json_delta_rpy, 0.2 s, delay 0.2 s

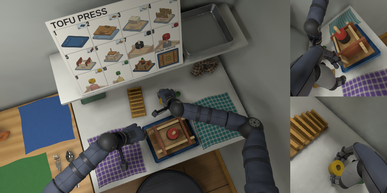R 623 -126 18, 0 0 -100, 100 0 0, 35, tips 15 21 124, 24 71 125, 6 71 125, -9 40 61, -21 39 55. L 457 75 163, 0 0 -100, -12 99 0, 26, tips 15 -27 124, 24 -67 126, 7 -67 125, -10 -40 66, -22 -39 59. Base. Camera 341 84 1180, 28 -11 -96, -33 -94 1

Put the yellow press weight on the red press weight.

{"right": {"position": {"x": 0.1, "y": -0.1, "z": 3.1}, "grip": 0.21, "thumb": {"thumb_x": 0.0, "thumb_y": 1.0, "thumb_z": -0.5}, "index": {"index_x": 0.1, "index_y": -1.1, "index_z": -0.3}, "middle": {"middle_x": 0.1, "middle_y": -1.3, "middle_z": -0.9}, "little": {"little_x": -0.2, "little_y": 0.5, "little_z": -1.0}}, "left": {"grip": 0.26}}
